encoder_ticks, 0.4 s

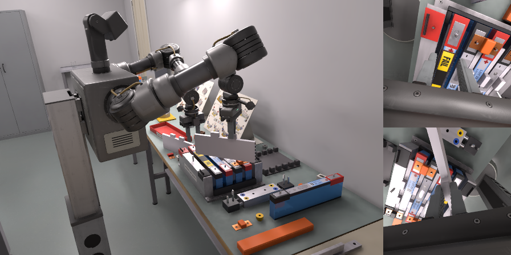R joints 119 28 -117 118 -68 17 51, 469 -206 261, 0 0 -100, -81 -58 0, 13. L joints 102 8 -109 114 -69 4 105, 428 61 165, 0 0 -100, 100 0 0, 37. Torso joints 838. Base. Camera -150 -1124 726, 41 84 -36, 88 -46 -8
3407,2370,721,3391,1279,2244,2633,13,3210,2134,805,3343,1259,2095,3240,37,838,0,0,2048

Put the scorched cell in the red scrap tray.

3414,2525,622,3330,1268,2217,1983,0,3187,1990,808,3202,1269,2114,3187,37,839,0,0,2048
